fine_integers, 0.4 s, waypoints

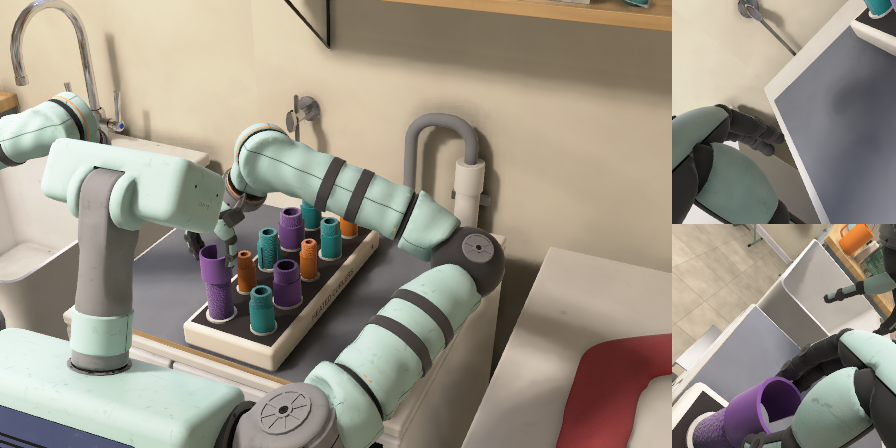R 416 20 1007, 0 0 -100, 17 98 0, 39, tips 13 12 104, 18 64 105, 3 64 105. L 501 220 1013, 1 0 -100, -100 0 -1, 81, tips 13 10 103, 18 -89 104, 3 -89 105. Base. Camera -369 -474 1591, 81 31 -50, 36 -93 -1
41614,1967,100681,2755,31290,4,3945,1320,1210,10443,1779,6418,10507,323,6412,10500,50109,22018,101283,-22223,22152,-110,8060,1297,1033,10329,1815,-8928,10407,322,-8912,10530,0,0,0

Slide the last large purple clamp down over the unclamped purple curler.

41614,1967,99081,2916,31292,37,2494,1322,2199,10341,1746,5924,10433,353,6023,10410,50159,22056,101261,-22265,22161,-190,8060,1306,1050,10362,1807,-8958,10464,328,-8935,10527,-16,-53,-3
